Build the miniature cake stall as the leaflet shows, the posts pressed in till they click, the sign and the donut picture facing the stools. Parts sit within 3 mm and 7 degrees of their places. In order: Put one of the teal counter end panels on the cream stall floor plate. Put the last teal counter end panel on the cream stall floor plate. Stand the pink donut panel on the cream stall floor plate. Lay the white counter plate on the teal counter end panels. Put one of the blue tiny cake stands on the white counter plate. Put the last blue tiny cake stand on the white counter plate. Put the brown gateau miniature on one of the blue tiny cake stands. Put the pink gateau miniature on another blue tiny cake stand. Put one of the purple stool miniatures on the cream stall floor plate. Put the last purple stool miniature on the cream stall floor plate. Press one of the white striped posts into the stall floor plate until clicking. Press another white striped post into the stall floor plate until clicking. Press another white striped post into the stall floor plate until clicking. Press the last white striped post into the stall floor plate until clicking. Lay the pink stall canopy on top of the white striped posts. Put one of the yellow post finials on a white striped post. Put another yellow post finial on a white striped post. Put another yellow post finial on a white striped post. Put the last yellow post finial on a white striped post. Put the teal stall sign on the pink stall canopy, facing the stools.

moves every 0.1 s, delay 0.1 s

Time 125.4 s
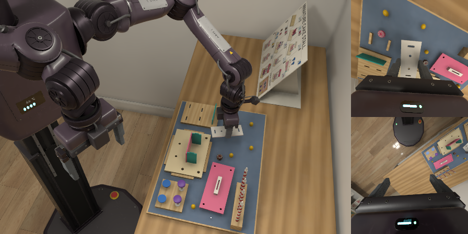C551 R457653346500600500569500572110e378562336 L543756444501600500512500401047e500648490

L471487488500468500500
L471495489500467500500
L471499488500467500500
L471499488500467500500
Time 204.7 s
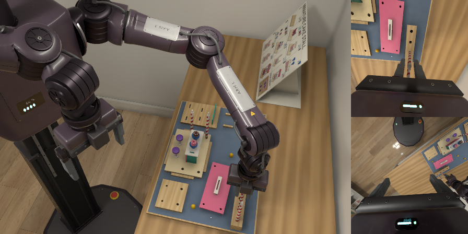C551 R457653346500600500569500572110e378562336 L548748372500600500597500476024e516650431

L499515501
L498507500
L498502500
hold
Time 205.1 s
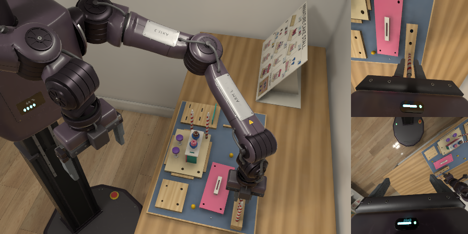C551 R457653346500600500569500572110e378562336 L548753372500600500597500476024e515652430

hold
L498499500500500499476
hold
hold
L498498501
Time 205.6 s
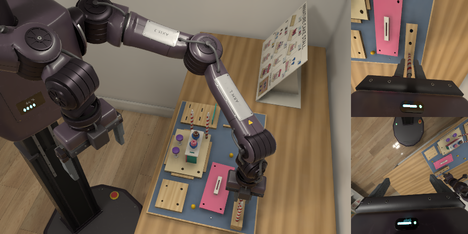C551 R457653346500600500569500572110e378562336 L548753372501600500597499476024e515652430

hold
hold
hold
hold
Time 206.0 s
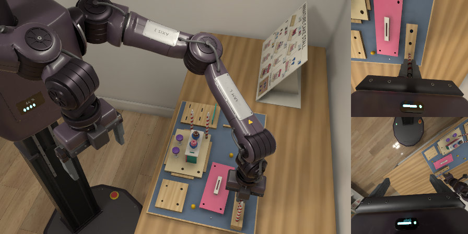C551 R457653346500600500569500572110e378562336 L548753372501600500597499476009e515652430

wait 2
L499492500
L499484500
L498478500
L498475501
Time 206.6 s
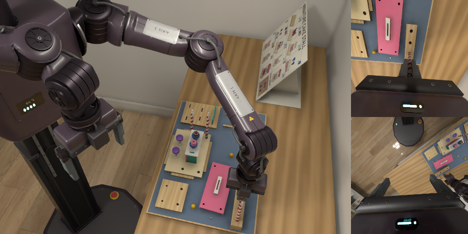C551 R457653346500600500569500572110e378562336 L548749372500600500597500476009e515651431

L496479503
L492486506
L484492513
L476495520e502495526
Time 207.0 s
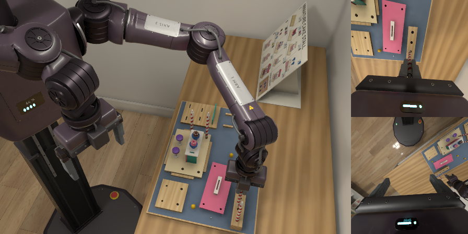C551 R457653346500600500569500572110e378562336 L546741374501600500597499476009e517647436

L469498527e501494532
L465499532e498498536
L462501534e496500535
L462502533
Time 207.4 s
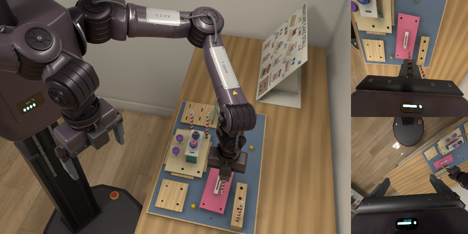C551 R457653346500600500569500572110e378562336 L533741386501600500597499477009e517645451

L462503533
L463504532
L463505532
L463506532
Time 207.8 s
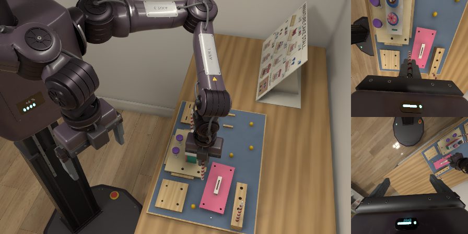C551 R457653346500600500569500572110e378562336 L515743402501600500597499477009e512644470

L466506530
L471507525
L480508517
L488508510
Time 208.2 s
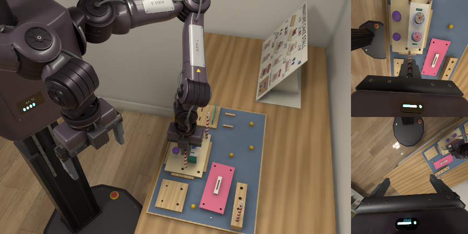C551 R457653346500600500569500572110e378562336 L503746413501600500597499477009e509643478

L495506504
L498504501
hold
hold
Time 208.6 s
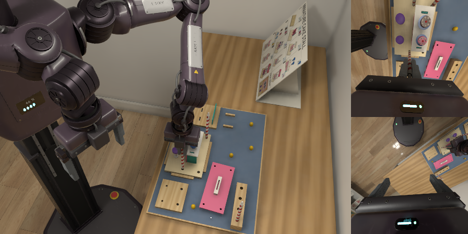C551 R457653346500600500569500572110e378562336 L502749414500600500597500476009e508644479

L499499500
hold
hold
L499501500
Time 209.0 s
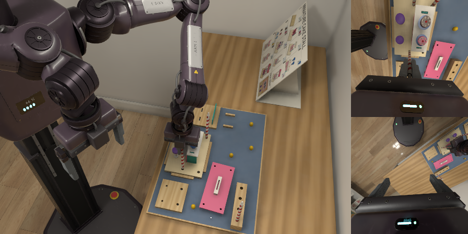C551 R457653346500600500569500572110e378562336 L502749414501600500597499477009e508644479

L499502500
L498503500
L498503500
L498503500
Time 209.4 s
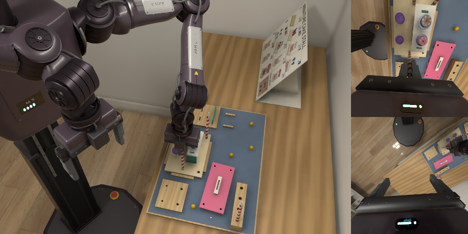C551 R457653346500600500569500572110e378562336 L502750414500600500597500476009e508644479

L499503500
hold
hold
hold
L499501500
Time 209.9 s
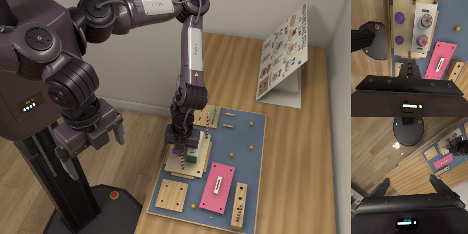C551 R457653346500600500569500572110e378562336 L502751414500600500597500476009e508645478

L499502500
L499502500
L499502500
L499503500
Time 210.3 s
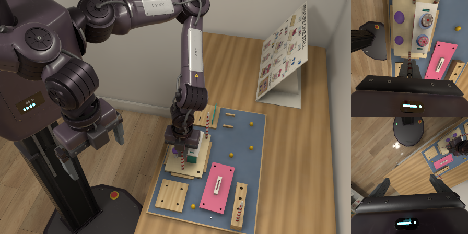C551 R457653346500600500569500572110e378562336 L502752414500600500597500476009e508645478

L498504500
L499506500
L499507500
hold
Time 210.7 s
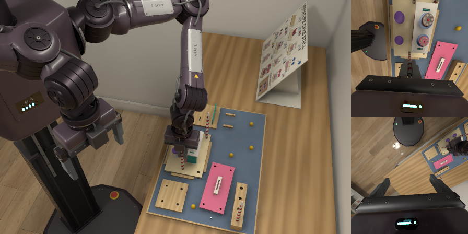C551 R457653346500600500569500572110e378562336 L502752414500600500597500476009e508645477

hold
L499502500
L499498500
hold
hold
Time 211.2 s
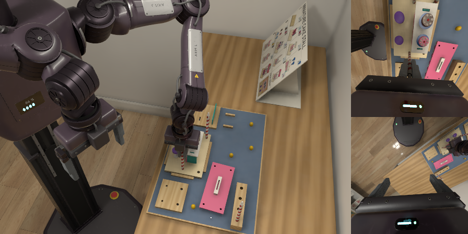C551 R457653346500600500569500572110e378562336 L502752414500600500597500476009e508645478

hold
hold
L499499500500500499500
L499500500500500499512
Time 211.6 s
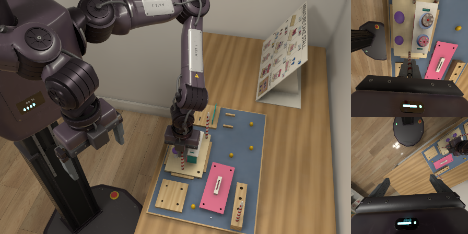C551 R457653346500600500569500572110e378562336 L502752414500600500597500476009e508645478

hold
hold
hold
hold
L498499500500500500500
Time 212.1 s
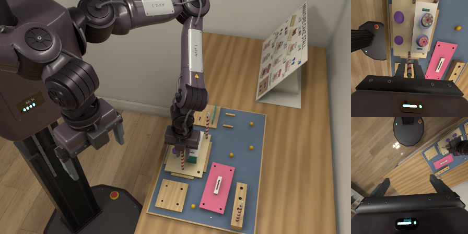C551 R457653346500600500569500572110e378562336 L502753414501600500597499477021e508645478

hold
hold
L498493500
L499484501
L499474501
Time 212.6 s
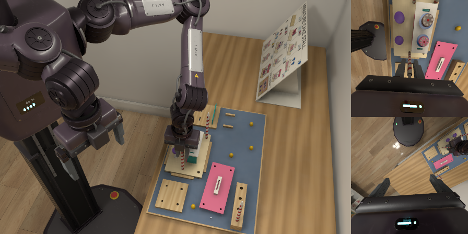C551 R457653346500600500569500572110e378562336 L502751414501600500597499477021e508645478

L499467500e499486506
L498467500
L499470500
L499478499
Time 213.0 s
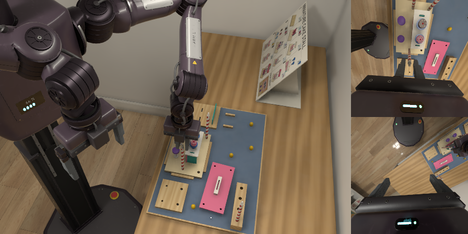C551 R457653346500600500569500572110e378562336 L502739414501600500597499476021e507640481

L502485497
L507490489
L514493482
L520496474
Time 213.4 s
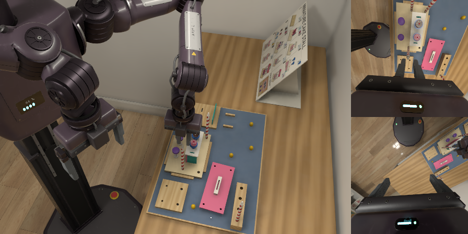C551 R457653346500600500569500572110e378562336 L504731411501600500597499477021e509639479

L526498467500500500503
L528500464
L529500464e513503463
L529500464e512498461
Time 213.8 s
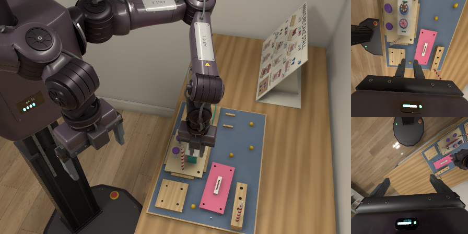C551 R457653346500600500569500572110e378562336 L515731399500600500597500477021e513641469

L529499464e510496461
L529499464e508493459
L529499464e506492456
L530499464
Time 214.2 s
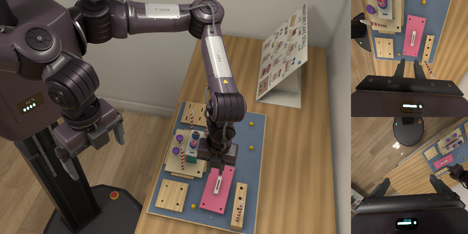C551 R457653346500600500569500572110e378562336 L530731381500600500597500477024e518638447

L528499465
L525500469e497496457
L521501474e495496461
L514503482e495501470
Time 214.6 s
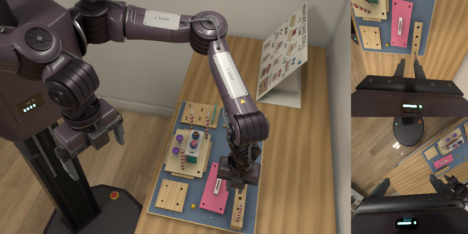C551 R457653346500600500569500572110e378561336 L543732366500600500597500476024e517637429

L506505491
L502504497
L500503500
L498502501
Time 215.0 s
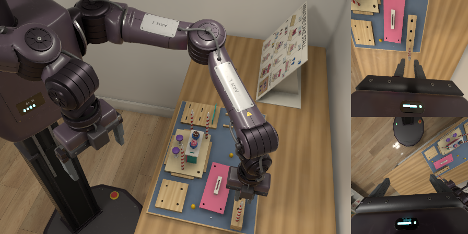C551 R457653346500600500569500572110e377562336 L546734362500600500597500477024e516638425

hold
hold
hold
L498506500
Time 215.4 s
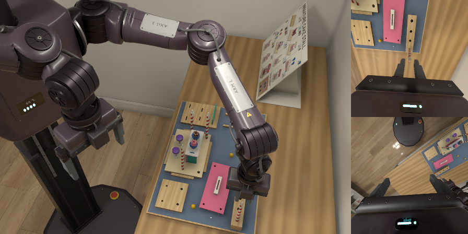C551 R457653346500600500569500572110e378562336 L546734362500600500597500477024e516639425

L498515500
L498522500
L499526500
L499528500
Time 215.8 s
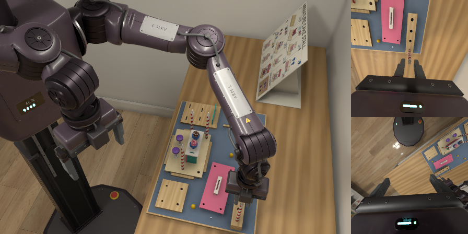C551 R457653346500600500569500572110e378562336 L546740362500600500597500477024e516642423

L498526501
L498519501
L498511501
L498504501
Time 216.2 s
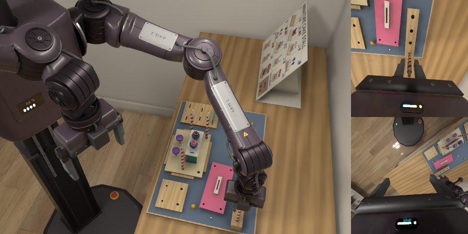C551 R457653346500600500569500572110e378562336 L546752362500600500597500477024e513648420

L499500500
hold
L498499500500500500476
hold
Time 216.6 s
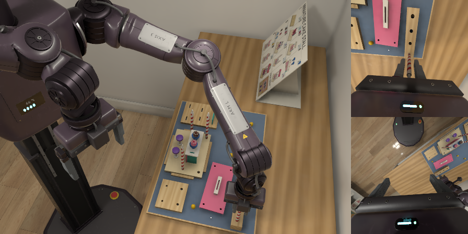C551 R457653346500600500569500572110e378562336 L546753362500600500597500477024e513649420

hold
hold
hold
hold
hold
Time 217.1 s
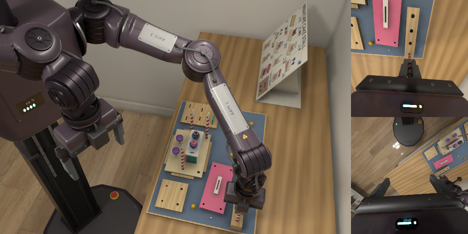C551 R457653346500600500569500572110e378562336 L546753362500600500597500477009e513649419

hold
L498492501
L498485501
L499479500
L498476501
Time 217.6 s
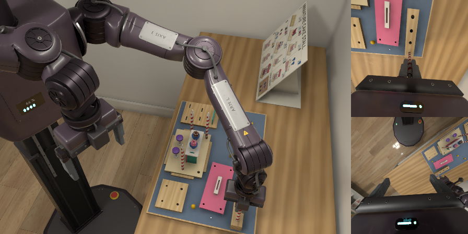C551 R457653346500600500569500572110e378562336 L546749362500600500597500476009e514647421

L497479502
L495486506
L491491513e504492513
L486493522
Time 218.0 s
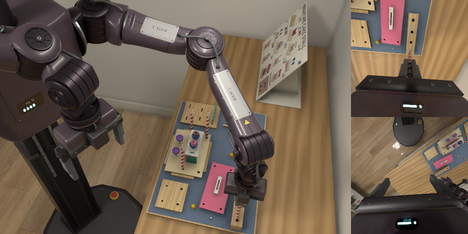C551 R457653346500600500569500572110e378562336 L545742364500600500597500477009e516643425

L480497531
L476499536
L475500539
L474500540
